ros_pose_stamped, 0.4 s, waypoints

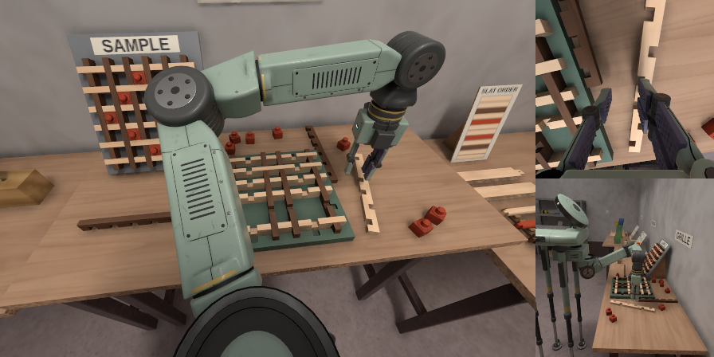R 570 -280 62, 1 0 -100, -22 -97 -1, 34. Base. Head -7 47. Camera 235 -10 416, 68 -8 -73, -12 -99 0
pose: {position: {x: 0.5696, y: -0.2800, z: 0.0618}, orientation: {x: -0.994, y: 0.113, z: -0.007, w: 0.002}}
gripper: {position: 0.0340}
base: {forward: 0.0000, left: 0.0000, turn_left: 0.000}
head: {pan: -0.123, tilt: 0.819}

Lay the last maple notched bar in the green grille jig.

pose: {position: {x: 0.5135, y: -0.2942, z: 0.0601}, orientation: {x: -0.989, y: 0.145, z: -0.002, w: 0.002}}
base: {forward: 0.0000, left: 0.0001, turn_left: 0.000}
head: {pan: -0.125, tilt: 0.819}
